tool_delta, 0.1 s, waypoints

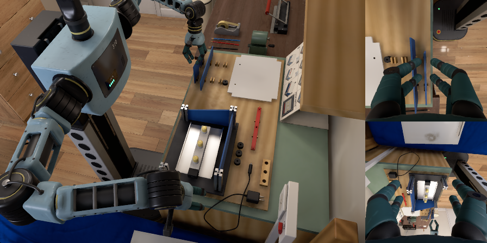R -69 726 298, 6 95 32, -98 0 18, 100, tips 18 -58 131, 19 58 131, -19 58 131, -19 -58 131. L -20 858 1010, -6 98 -20, -95 0 30, 16, tips 19 16 131, 19 -16 131, -19 -16 131, -19 16 131. Base. Camera 1793, -7 79 61, 100 9 0

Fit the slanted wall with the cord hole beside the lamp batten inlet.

R501499500500500500499t500500500i500500500m500500500r500500500 L463499506500500499501t500501500i500500500m500500500r500501500 B501500500
